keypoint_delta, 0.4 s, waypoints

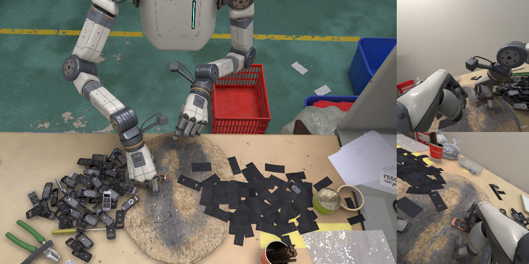R -83 970 437, 25 97 4, 21 -1 -98, 29, tips 16 17 107, 16 78 108, 6 43 75, -10 40 66, -21 39 60. L -25 863 524, -44 69 -57, -11 59 80, 0, tips 21 -44 80, 17 -48 125, 6 -44 75, -10 -40 67, -22 -39 60. Camera 980, 4 85 53, 100 -5 0

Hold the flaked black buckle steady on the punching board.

R500502500499500504501500496t500500500i500500500m500500500r500500499l500500500 L500501500499500501499500501t500500500i500500500m500500501r500500500l500500500
